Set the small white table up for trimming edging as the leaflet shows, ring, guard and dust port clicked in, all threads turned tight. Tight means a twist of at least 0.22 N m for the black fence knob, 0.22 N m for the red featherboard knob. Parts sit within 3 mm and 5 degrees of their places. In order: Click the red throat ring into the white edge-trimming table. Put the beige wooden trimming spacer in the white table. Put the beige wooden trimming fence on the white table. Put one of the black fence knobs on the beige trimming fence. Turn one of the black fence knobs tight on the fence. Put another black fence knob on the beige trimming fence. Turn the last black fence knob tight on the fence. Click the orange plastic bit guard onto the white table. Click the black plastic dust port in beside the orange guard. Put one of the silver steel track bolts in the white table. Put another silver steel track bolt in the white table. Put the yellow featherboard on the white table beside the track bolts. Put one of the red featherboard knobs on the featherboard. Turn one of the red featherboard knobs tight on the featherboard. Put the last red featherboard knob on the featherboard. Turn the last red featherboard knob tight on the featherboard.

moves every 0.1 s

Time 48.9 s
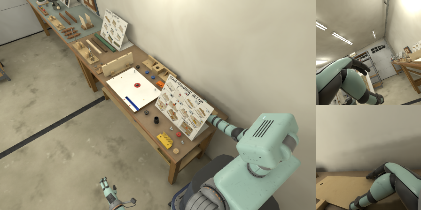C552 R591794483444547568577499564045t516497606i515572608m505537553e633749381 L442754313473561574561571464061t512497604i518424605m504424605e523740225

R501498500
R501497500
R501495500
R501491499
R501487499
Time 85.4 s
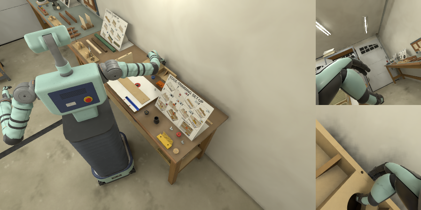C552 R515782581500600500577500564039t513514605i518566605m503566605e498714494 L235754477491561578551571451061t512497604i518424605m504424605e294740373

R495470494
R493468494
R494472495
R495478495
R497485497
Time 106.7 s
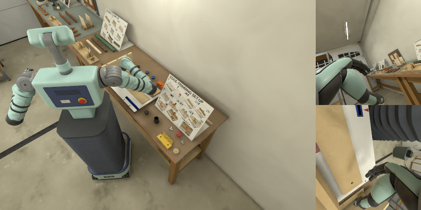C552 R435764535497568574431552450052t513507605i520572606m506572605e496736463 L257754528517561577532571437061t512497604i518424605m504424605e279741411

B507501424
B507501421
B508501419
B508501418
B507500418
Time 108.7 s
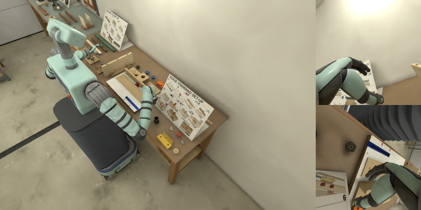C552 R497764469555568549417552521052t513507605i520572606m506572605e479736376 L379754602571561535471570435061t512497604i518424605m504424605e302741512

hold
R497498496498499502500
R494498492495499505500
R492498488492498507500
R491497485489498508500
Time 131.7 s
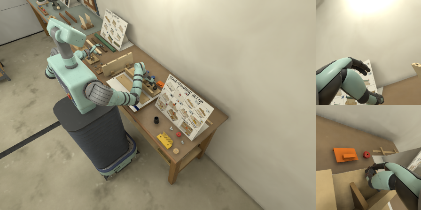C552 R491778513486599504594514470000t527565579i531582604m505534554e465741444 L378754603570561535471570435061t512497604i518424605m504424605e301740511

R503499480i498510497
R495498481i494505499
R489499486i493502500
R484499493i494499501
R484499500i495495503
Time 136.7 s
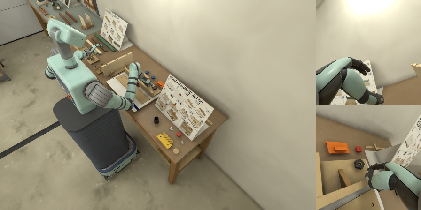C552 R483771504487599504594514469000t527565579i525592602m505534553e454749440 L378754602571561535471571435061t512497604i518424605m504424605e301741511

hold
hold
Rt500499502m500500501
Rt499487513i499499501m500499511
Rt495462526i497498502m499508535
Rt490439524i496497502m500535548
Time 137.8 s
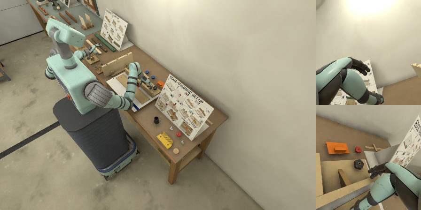C552 R483770504488599504594513469081t513490603i520589604m505584605e453748440 L378754602571561536471571435061t512497604i518424605m504424605e301741511

Rm501518498
Rm501514499
Rm500498500
Rm499492501
R499498499500498500500t500509501i500492501m499487501
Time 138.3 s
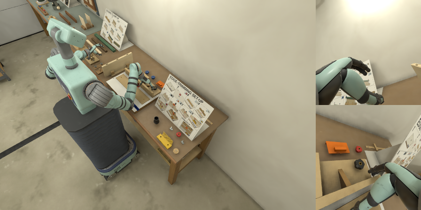C552 R483771504487599504594514469081t512489603i520589604m505592604e454749440 L379754602571561535471570435061t512497604i518424605m504424605e301740511

R501498499500494500500t500515501i500486501m500485501
R504498500501489499500t500515501i500486501m500486501
R505499501502485499500t500512500i500488500m500487500
R506500500501482500500t500504500i500495500m500489500
R506499500501481500500t500503500i500496500m500495500
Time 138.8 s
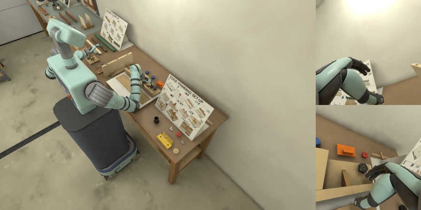C552 R486771505488599502599512494052t513507604i520571605m505572605e465747434 L379754602571561535471571435061t512497604i518424605m504424605e301741511

R505499500501482500500i500499500m500499500
R505498500502482499500t501514499i500492499m500494499e521492486
R505499500502482499500t500502500i500499500m500499500
R505499500501482500500t500499500m500499500
R506499500501482500500
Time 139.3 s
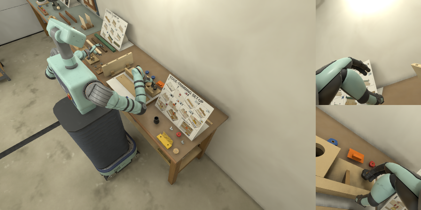C552 R489772505489599499595511528046t513511604i520569605m505569605e477742426 L378754602571561535471571435061t512497604i518424605m504424605e301741511

R506498501502482499500
R506499501502482499500
R506499500501482500500
R505498500501482500500
R505498500502482499500
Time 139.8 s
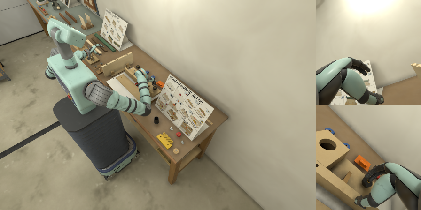C552 R492772506492600498580508559047t513509604i520569605m505570605e486736420 L378754602571561535471571435061t512497604i518424605m504424605e301741511

R505499500502482499500
R506499500501482499500
R506499500501482499500
R505499500502482500500
R505499500502482500500
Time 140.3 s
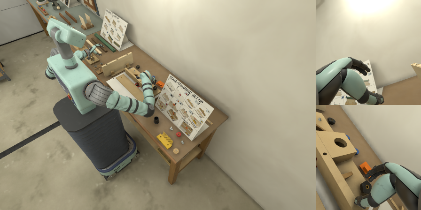C552 R495772507494600498558505581048t513509604i520569605m505570605e491731415 L378754602571561535471570435061t512497604i518424605m504424605e302741511

R506500500501482499500
R506500500501482499500
R506500499501482499500
R506500500502482499500
R506499500502482499500
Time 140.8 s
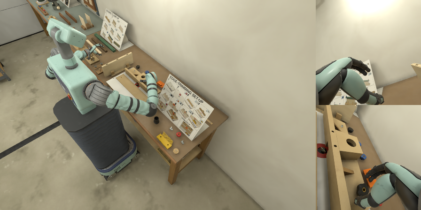C552 R498773508497600498523503597048t513509604i520569605m505570605e495726412 L379754602571561535471570435061t512497604i518424605m504424605e302741511

R505498500501482499500
R505498500501481499500
R505499500501482499500
R505499500502483499500
R504501500502484499500
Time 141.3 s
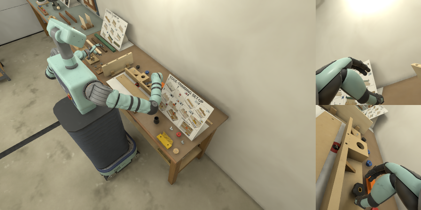C552 R501772508499600500492500600048t513509604i520569605m505570605e497722413 L378754602571561535471570435061t512497604i518424605m504424605e301741511

R503505500501488499500
R502508500500493500500
R501511499
R500512499
R499511499
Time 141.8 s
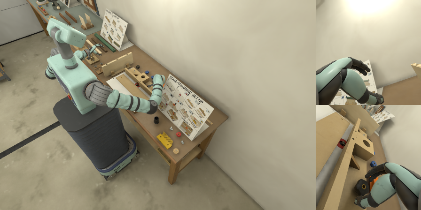C552 R502779509499600500480500598048t513509604i520569605m505570605e496724416 L378754602571561535471570435061t512497604i518424605m504424605e301741511

R499507498
hold
R500499499
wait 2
Rt500505500i500495500m500495500
hold
Rt500505500i500495500m500495500
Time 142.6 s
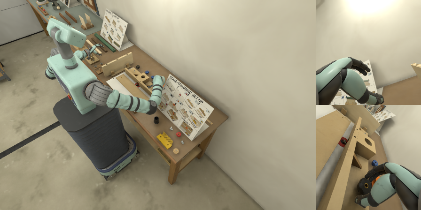C552 R502780509500600500481500598041t513512604i520566606m505566605e495725416 L379754602571561535471570435061t512497604i518424605m504424605e301741511

Rt500504500i500495500m500495500
Rt500504500i500495500m500495500
Rt500504500i500494500m500495500
Rt500504500i500500499m500501500
Rt499500500i500498500m500499500
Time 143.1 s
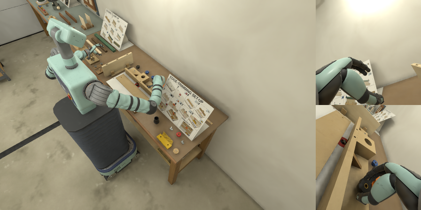C552 R502780509500600500481500598033t513516605i520561606m505562605e495725416 L378754602571561535471570435061t512497604i518424605m504424605e301741511

Rt500512497i499492498m500494498
Rt502525492i498485496m500486495
Rt504535486i498479494m499481493
Ri498480494m499482493
Rt503534486m499482493
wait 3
R500498499500511500500
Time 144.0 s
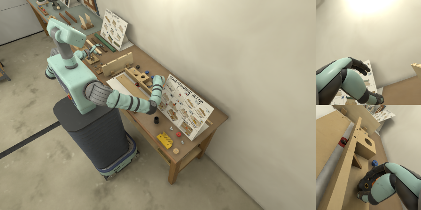C552 R502780509500600500483500599028t514519604i521560605m504560605e495725416 L378754602571561535471570435061t512497604i518424605m504424605e301741511

R500498498500523500500
R500498498500527500500
R501499499500526500500
R502498499500516499500
R502498498500506499500t508534485
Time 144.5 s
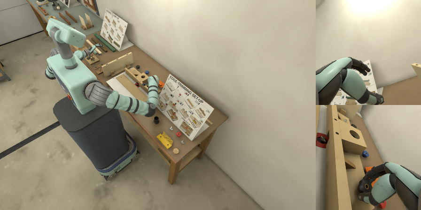C552 R501780509500600500521500598027t509519604i522558605m505561605e493728413 L378754602571561535471571435061t512497604i518424605m504424605e301741511

hold
hold
R502498498501510500500t510535485i496482494m499481492
R502498498501518500500
R502498498500514500500
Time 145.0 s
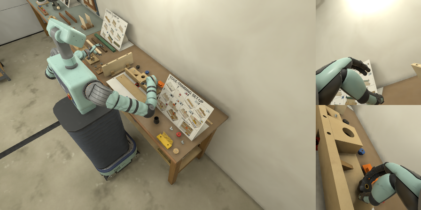C552 R501780509500600501536500593027t509519604i521558605m505561605e492730413 L378754602571561535471570435061t512497604i518424605m504424605e301741511

hold
Rt511535485
hold
R502498498500502500500
R502498498500510500500
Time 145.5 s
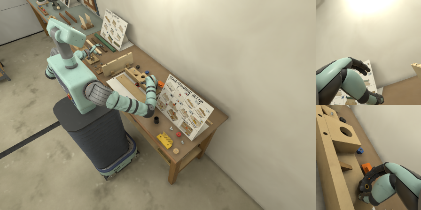C552 R501780509499600500538500592027t509519604i521558605m505561605e491731413 L378754602571561535471570435061t512497604i518424605m504424605e301740511

R502498498500518499500t512535485
R502498498500514499500
hold
R503498497t513535484
hold
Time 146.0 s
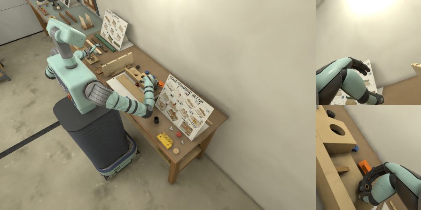C552 R501780509500600501553500585027t510519604i521558605m505561605e489734414 L378754602571561535471570435061t512497604i518424605m504424605e301740511

R503498497500503500500
R502498497499511500500
R502498497499518500500
R502498497500514500500
hold
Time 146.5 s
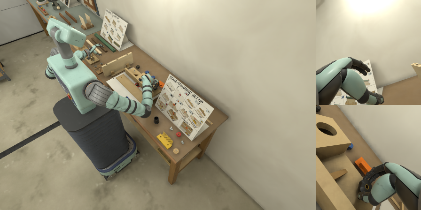C552 R501780509499600500566500575027t511519604i521558605m505561605e486736416 L378754603571561535471570435061t512497604i518424605m504424605e301740511

hold
Rt510527490i497486496m499485495
Rt504510498i499495499m500495499
Rt500499500i500501500m500501500
Rt500499500i500501500
R502499497t500499500i499501500m499501500
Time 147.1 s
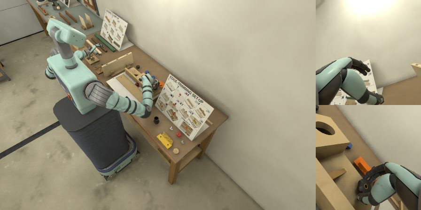C552 R502780509500600501567500574032t511517604i522561606m506563605e486737416 L379754602571561535471570435061t512497604i518424605m504424605e301740511

Rt500499500i499501500m500502500
Rt500494500i499504500m500505500
Rt501490500i499509500m500508500
Rt501493500i498508499m500505500
Rt501497500i499504500m500501500
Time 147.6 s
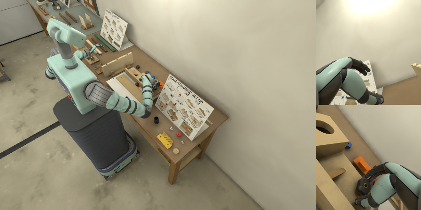C552 R502780509500600500567500574048t512509604i520569605m505570605e486737416 L379754602571561535471570435061t512497604i518424605m504424605e302741511

Rt501501500
Ri500499500
Rt500501500
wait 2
R500493499
R500486499
R500481499
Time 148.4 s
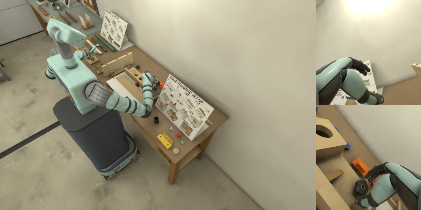C552 R502777509500600500567500574046t513510604i520569605m505568605e486736417 L378754602571561535471570435061t512497604i518424605m504424605e301741511

R499477499e507493502
R500479499e507493502
R500484499e504495502
R500491498
hold
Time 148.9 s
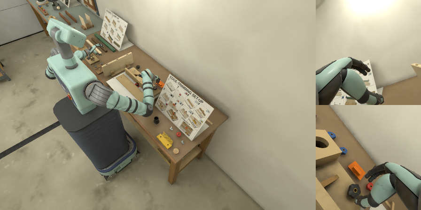C552 R502769509500600500567500574046t513510604i520569605m505568605e489733417 L378754602571561535471570435061t512497604i518424605m504424605e301741511

hold
hold
R499489499502500498500t500497500i500503500m500503500 L500488499
R499477499504499496500 L499476499
R499468498506498494500 L498466499
R499461497508497492500 L497462498500499500500
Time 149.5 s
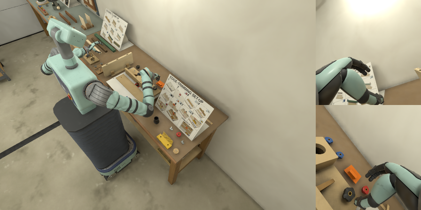C552 R502761509505600506566492575051t513508604i520571605m506571605e490732415 L378745603570562536471570435061t512497604i518424605m504424605e293730517

R499456497509497491500 L491468498500497500500
R499452498509496491500 L484477498501495500500
R499451498509496491500e510487496 L474491498501492500500
R499452498509497491500e510486497 L465504498500490499500
R499452497509497490500 L460513498500489499500
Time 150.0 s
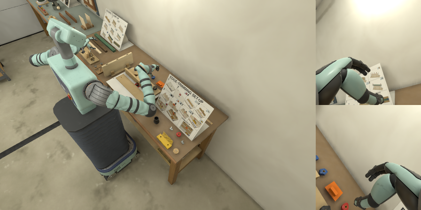C552 R502735509522595523558469576051t513507604i520571605m506571605e494726412 L366738603566562543479570432061t512497604i518424605m504424605e283715516

R499452497510496490500 L457518498501488500500
R502457498510496491500 L455520498501487500500
R507463499510497490500 L455520499500488500500e522541459
R513473500510498489500 L459519498500489500500e527538466
R519482500511498489500 L462518498500490500500e526530474
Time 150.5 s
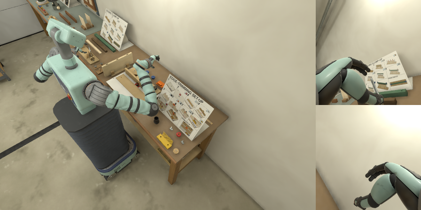C552 R505714509538583541544445571052t513507604i520571605m506571605e498721410 L342749603555561557495571429061t512497604i518424605m504424605e292735494

R525491501512497488500 L469514499500492501500e521521484
R528498502512498488500 L478510499500495500500e515513491
R528501502511498489500 L488505499500497500500e507505496
R526501502510498489500 Le501501499
R521501501508499491500
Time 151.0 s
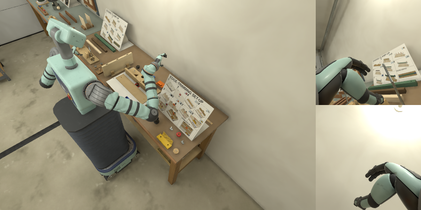C552 R520711511551563558527424559052t512507604i520571605m506571605e497723401 L332754603550561561501570429061t512497604i518424605m504424605e299741489

R516501501506499494500
R508500500504500496500
hold
R500499499
hold
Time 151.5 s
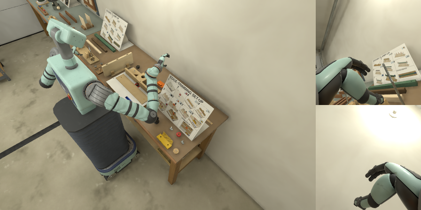C552 R524712511555556561522419555052t512507604i520571605m506571605e495725400 L332754603549561561501570429061t512497604i518424605m504424605e299741489

hold
hold
R500498499
R501497499 L500498500
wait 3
B500502499
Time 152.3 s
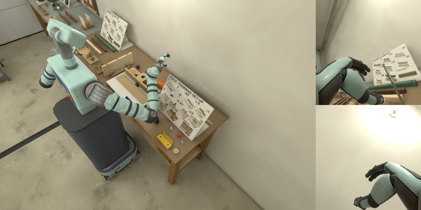C552 R525711511555556561522419554052t512507604i520571605m506571605e495725400 L332754603549561561501570429061t512497604i518424605m504424605e299741489

B500509499
B501518500
B501527500
B501536499
B501545499
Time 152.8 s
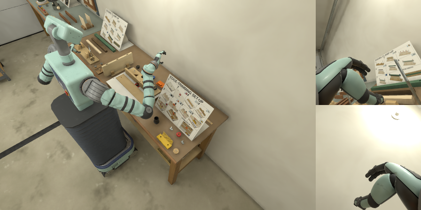C552 R516711521555556561522419554052t512507604i520571605m506571605e488725409 L324753614550561561500571429061t512497604i518424605m504424605e292741498

B501551499
B501557499
R499499499 B502562498
B502565498
B502567499
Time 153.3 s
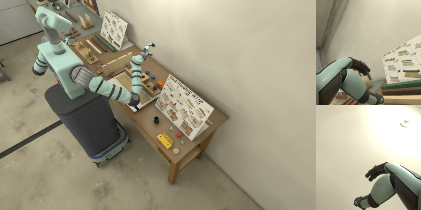C552 R495712546556556561523419554052t512507604i520571605m506571605e467725433 L303754640550561561500571429061t512497604i518424605m504424605e271741523

B502568499
B502567498
B501565498
B501561499
L501497497501500500500 B502557499
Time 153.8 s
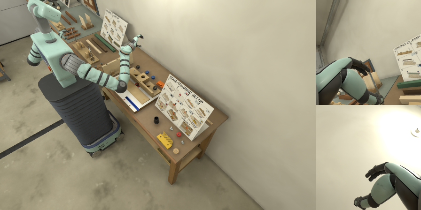C552 R472711574556556561523419554052t512507604i520571605m506571605e444725460 L281754669550561561500570429061t512497604i518424605m504424605e249741552

L501497498 B502551499
B501543499
B500535499
B500527500
L501496496 B501518500
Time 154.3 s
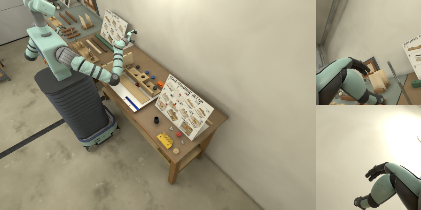C552 R460711589556556560523419554052t512507604i520571605m506571605e430725477 L269754685551561561500571429061t512497604i518424605m504424605e236742569

hold
hold
hold
hold
hold
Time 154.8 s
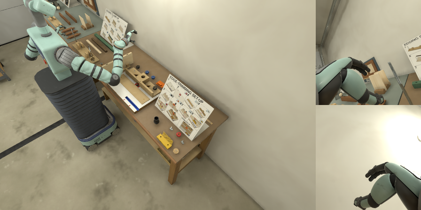C552 R461712589556556561523419554052t512507604i520571605m506571605e429725479 L269753685550561561499571430061t512497604i518424605m504424605e235742571

hold
hold
hold
hold
R500506499498499502500
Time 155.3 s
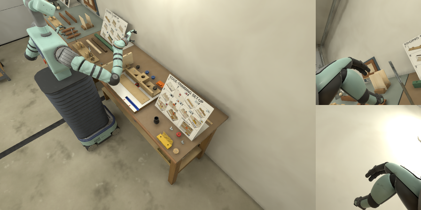C552 R460712590556557560523419555052t512507604i520571605m506571605e429725479 L269754685551561561499571429061t512497604i518424605m504424605e235742571

R500515500495499504500
R500523501491498506500
R499529502489497508500
R500534501488497509500
R501537500487498510500
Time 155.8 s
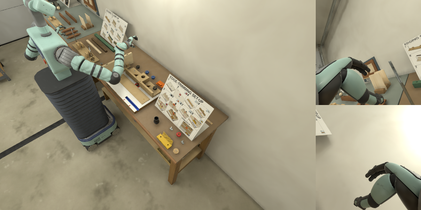C552 R460726590546572552530432567052t513507604i520571605m506571605e431722479 L269754685551561561499571429061t512497604i518424605m504424605e235742571

R501538499487498510500e508486503
R501538500486497510500e508485505
R501538500486497511500e507488509
R501538501487497511500e506489511
R501538501487497510500
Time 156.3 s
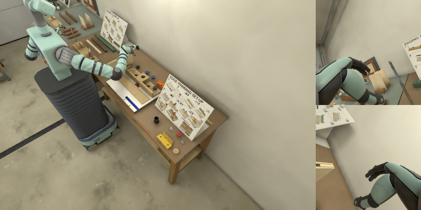C552 R460752590526591531537461584052t513507604i520571605m506571605e434716483 L269754685550561561499571429061t512497604i518424605m504424605e235742571

R501538501486497510500
R501539500486497510500
R501538500487497510500
R501536501488497510500
R501532501489497508500
